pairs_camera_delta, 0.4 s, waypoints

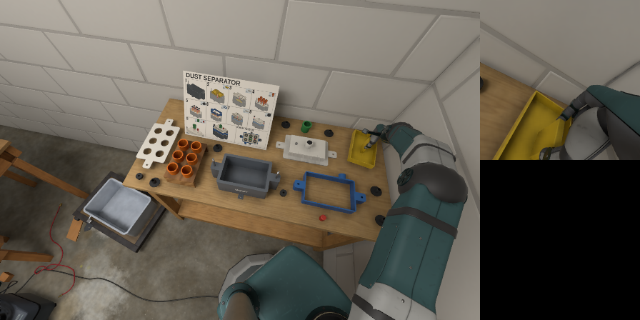R 587 -82 903, -2 47 88, 56 -72 40, 26, tips 15 17 124, 15 73 125, 6 43 69. Base. Head 54 61. Camera 823, 0 -49 -87

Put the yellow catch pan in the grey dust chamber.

position x=+0 y=-2 z=-2 rotation rx=-0.1 ry=+0.0 rz=+0.0 grip=-15 thumb thumb_x=+0 thumb_y=+6 thumb_z=-1 index index_x=+0 index_y=-5 index_z=-1 middle middle_x=+0 middle_y=+1 middle_z=-2 | base forward=+0 left=+0 turn_left=+0.0 | head pan=-0.1 tilt=+0.0
